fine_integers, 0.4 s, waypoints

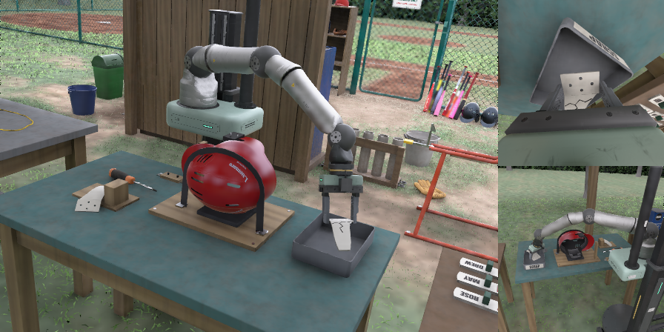R 365 707 77, 29 23 -93, -61 79 0, 68. Base. Camera 1493 991 656, -83 -42 -37, -48 87 8
36477,70687,7664,-8937,26304,1746,6761,0,0,0

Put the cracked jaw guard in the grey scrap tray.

36535,70754,3283,-8953,26339,1728,5768,1,-9,0
